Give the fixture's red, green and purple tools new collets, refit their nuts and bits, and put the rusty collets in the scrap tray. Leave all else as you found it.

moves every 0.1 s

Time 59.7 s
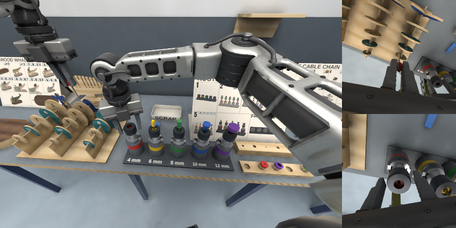C542 R462585319500600500597500525054e534525315 L412551341500600500599500513010e396514273

R500499500500557500500
R500499500500556500500
R500500500500556500500e500491498
R500501500500557500500
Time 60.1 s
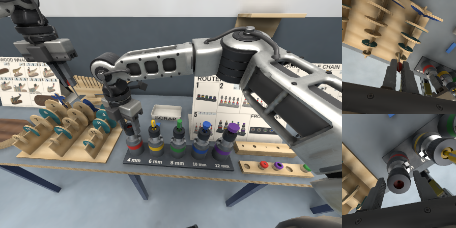C542 R462585319500600500589500454054e534522314 L412551341500600500599500513010e396514273

R500500500500557500500
R500500500500557501500
R500500500500557501500
R500500500500557500500
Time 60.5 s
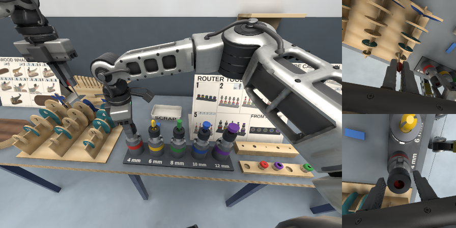C542 R462585319500600500526500403054e533519314 L412551341500600500599500513010e396514273

R500500500499557500500
R500500500500557500500e498488496
R500499500500557500500
R500500499500557500500
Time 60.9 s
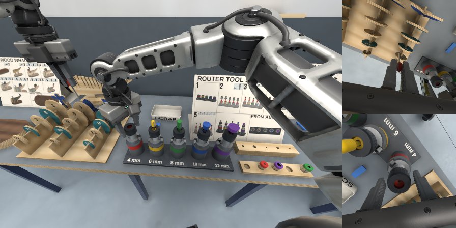C541 R462585319500600500437500423054e532515312 L412552341500600500599500513010e396514273

R500500500500557500500
R500500500500557500500
R500500500500557500500
R500500500500557500500
